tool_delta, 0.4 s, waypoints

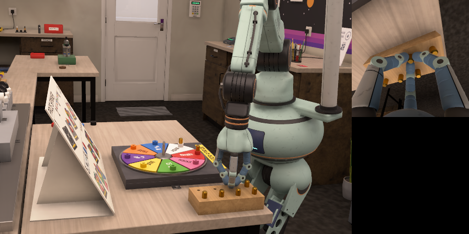R 167 447 1053, 0 100 0, 80 0 -60, 9, tips 0 -12 146, 11 6 146, -11 6 146. Base. Camera 500, 1 26 97, 100 -5 0

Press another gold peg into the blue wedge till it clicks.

R500500494500500500491t500513493i482490488m518490488 B500500500
